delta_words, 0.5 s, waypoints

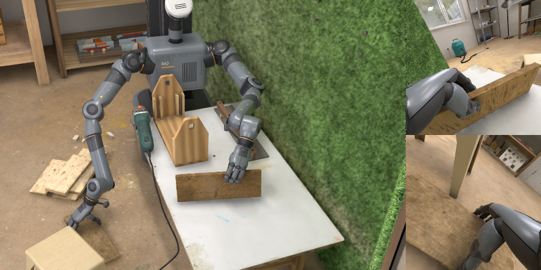R -501 1693 1581, 8 100 0, -84 7 -54, 96, tips 16 -20 118, 30 112 120, 6 113 121, -19 113 118. L 114 1297 1494, -36 92 -13, 5 16 99, 10, tips 17 -31 124, 25 -58 124, 6 -57 124, -13 -56 121. Base. Camera 1711, 1 59 81, 100 -1 0

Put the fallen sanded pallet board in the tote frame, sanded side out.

R right 4 down 8 away 4 tipleft 1t502503501i500498501m500501500r500500500 L up 1 tipaway 0 close 10t504464483i499517493m500514493r499503499 B500500500
